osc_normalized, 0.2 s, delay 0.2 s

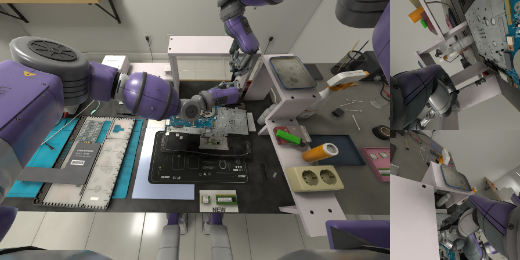R 544 -137 204, -11 12 -99, -64 -77 -2, 4, tips 15 38 124, 24 54 125, 5 59 125, -10 40 60. L 550 -141 141, 93 -34 -10, 34 94 -7, 0, tips 17 -39 106, 19 -55 109, 7 -45 63, -10 -44 55. Base. Head 0 63. Camera 164 0 502, 46 0 -89, 0 -100 0

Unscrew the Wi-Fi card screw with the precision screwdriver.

[0.004, 0.006, 0.003, -0.002, -0.003, 0.125, 1.00, 0.000, 0.020, -0.019, -0.005, -0.010, -0.007, -0.002, -0.012, -0.013, 0.000, 0.000, 0.000, 0.002, 0.001, -0.001, -0.002, 0.011, 0.109, 1.00, 0.000, 0.000, 0.000, 0.000, 0.000, 0.000, 0.000, 0.000, 0.000, 0.000, 0.000, 0.000, 0.000, 0.000, 0.000, 0.000, 0.000]
